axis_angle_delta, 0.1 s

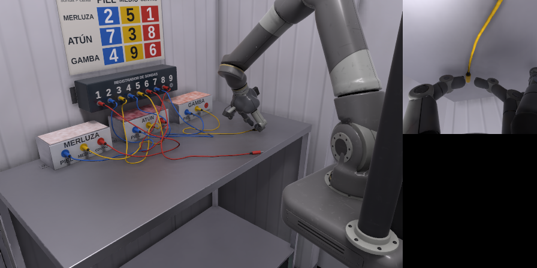R 567 -151 19, 3 -46 -89, 99 -11 8, 16, tips 0 -21 158, 30 124 157, 0 19 160, -30 124 157. Base. Camera -266 682 475, 76 -52 -39, -58 -82 -2

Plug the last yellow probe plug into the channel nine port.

position: -0.1 0.0 -1.1; rotation: 0.51 -0.67 0.55 0.2; gripper: 1.6; thumb: 0.0 0.0 0.0; middle: 0.0 0.0 0.0; ring: 0.0 0.0 0.0
base: 0.0 0.0 0.0
